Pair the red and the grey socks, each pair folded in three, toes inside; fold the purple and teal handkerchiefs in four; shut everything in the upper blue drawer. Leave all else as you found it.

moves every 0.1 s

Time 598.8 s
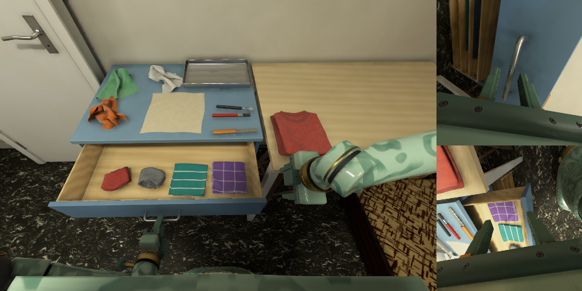C553 R547620304487594532500533406060e620538282 L452673294499550587500413550032e397599250 E500554

R504498496 L500503507
L500501502
hold
hold
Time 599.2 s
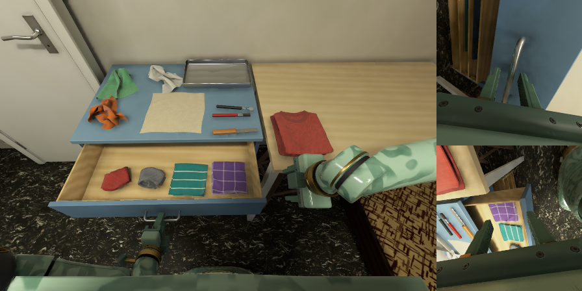C553 R548619303486593534500534406060e622539280 L452674296499550587500413550032e397599251 E500554

L500499500500500500468
hold
L500500500
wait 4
L500501501
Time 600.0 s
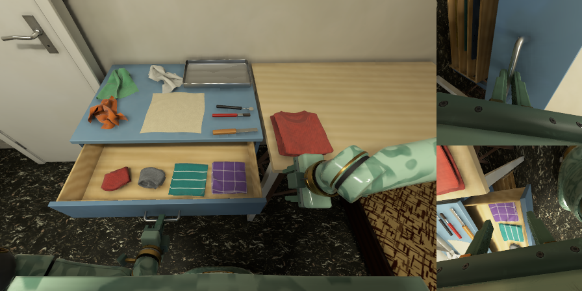C553 R548619303487593534500534406060e622539280 L452673296499549587499413549010e397599251 E500554

L500501503
L500501507
L500501511
L500501515
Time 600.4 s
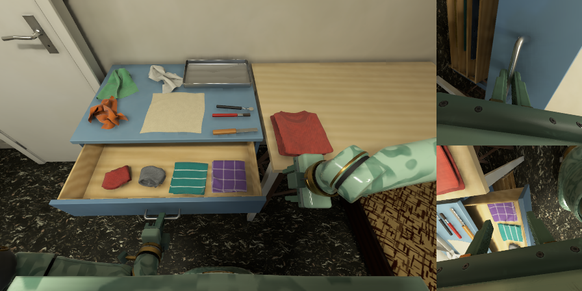C553 R548619303487593534500534406060e622539280 L452673299499550587499413550010e397599252 E500554

L500501518
L500501522
L500501524e504497515
L500501526e504496517
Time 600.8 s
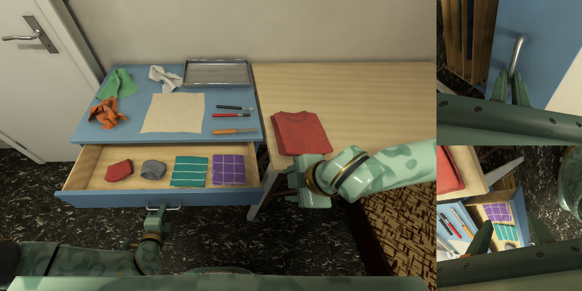C553 R548619303487593534500534406060e622539280 L452673307499550587499413550010e398598257 E500554

L500501527
L500501528
L500501529
L500501530
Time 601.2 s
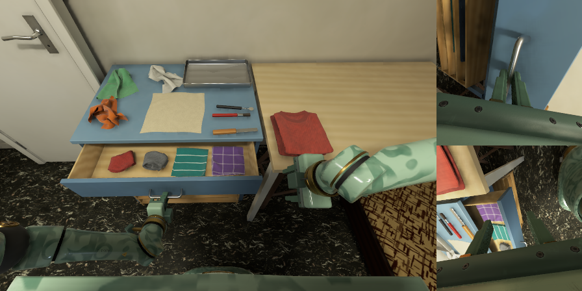C553 R548619303487593534500534406060e622539281 L452673319499550587499413550010e400596263 E500554

L500501530
L500501529e508495516
L500501528e509495517
R500500500500500501500 L500501529
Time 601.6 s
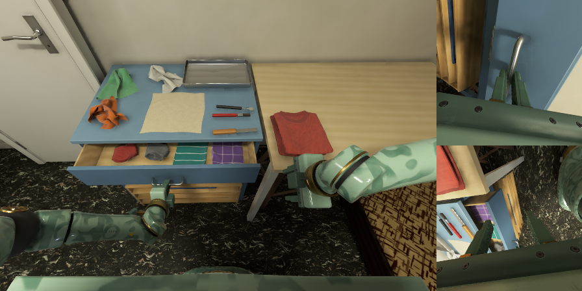C553 R548619303487593534500534406060e622539280 L451673332499550587499413550010e403594269 E500554

L500501529
L500501528
L500501526
L500501525
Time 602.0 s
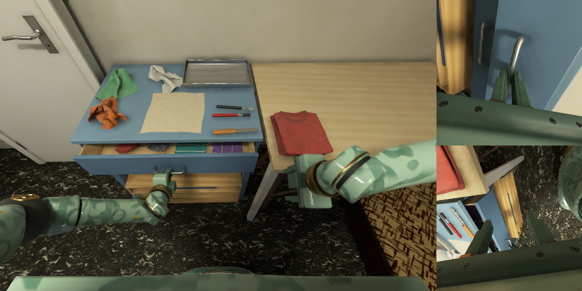C553 R548619303486593534500534406060e622539280 L451673344499550587499413550010e407593274 E500554

L500501524
L500501522e512497512
L500501520e512496512
L500501518
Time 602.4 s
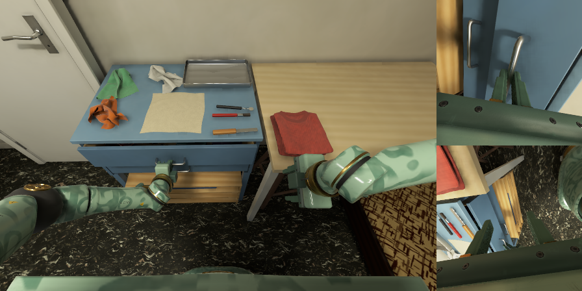C553 R548619303486593534500534406060e622539280 L451673354499550587499413550010e412592279 E500554

L500501516
L501501514
L501501512
L501501510
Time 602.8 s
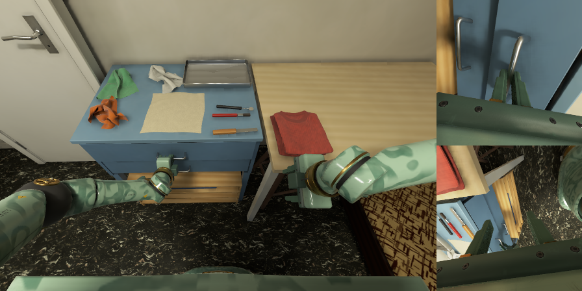C553 R548619303486593534500534406060e622539280 L451673360499550587499413550010e415591281 E500554

L501501508
L501501507
L501501506
L501501505
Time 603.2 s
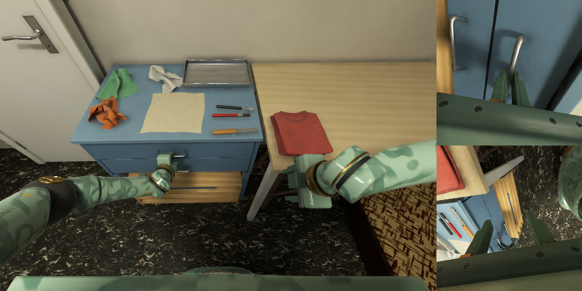C553 R548619303486593534500534406060e622539280 L451673363499550587499413550010e417591282 E500554

L501501504
L501501503
L501501503
hold
hold
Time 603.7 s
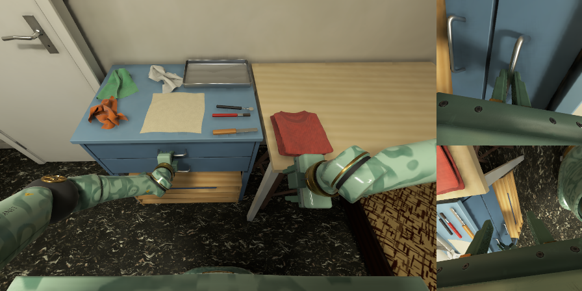C553 R548619303486593534500534406060e622539280 L451673364499550587499413550010e418591283 E500554

L501501501500500501522
hold
L500500500
L500498497
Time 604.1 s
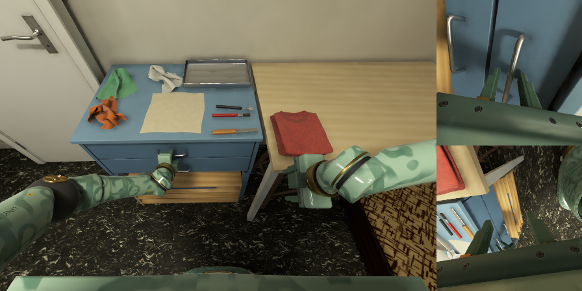C554 R548619303486593534500534406060e622539280 L451674364499550587500413550032e418592282 E500554

L499495492
L499492487
L500491484
L500491483
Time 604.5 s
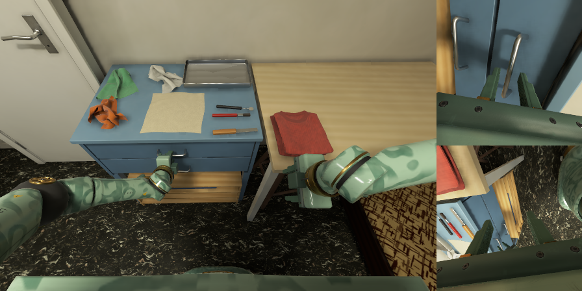C553 R548619303486593534500534406060e622539280 L451671359499550587500413550032e413591281 E500554

L500490483
L500490483499500500510e485494497
L499488479497500500500e481491497
L497484474495500500512e476488494
